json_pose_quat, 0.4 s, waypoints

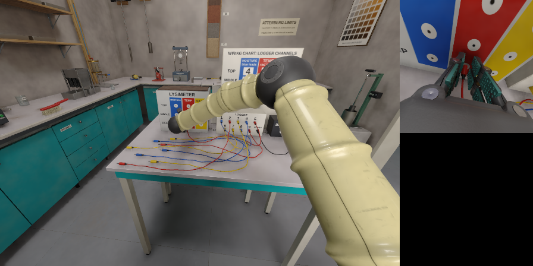R 990 171 933, 93 -5 -36, -5 -100 1, 18. Base. Camera 141 9 1318, 88 9 -47, 10 -99 0
{"arm": {"position": [0.990, 0.171, 0.933], "rotation": [0.019, 0.825, -0.016, 0.565], "gripper": 0.018}, "base": [0.000, 0.000, 0.000]}

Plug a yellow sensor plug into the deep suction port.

{"arm": {"position": [0.984, 0.173, 0.940], "rotation": [0.014, 0.825, -0.009, 0.565], "gripper": 0.024}}
